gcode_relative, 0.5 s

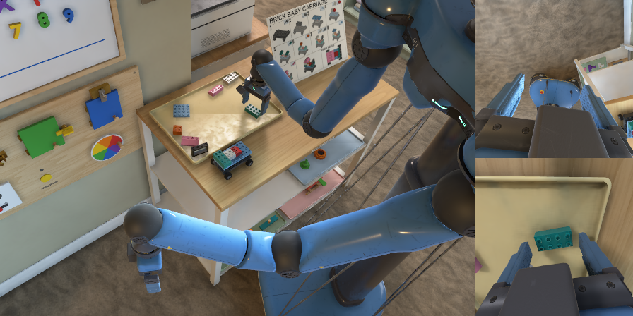R 239 -582 46, 0 0 -100, -66 75 0, 80. L 635 111 231, 0 0 -100, 0 -100 0, 94. Base. Camera 568 489 1155, -16 -59 -79, -98 15 8

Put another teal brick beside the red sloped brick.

T1 G91 G1 X0.2 Y-0.3 Z-19.3 A0.1 B0.1 C0.5 S39.5
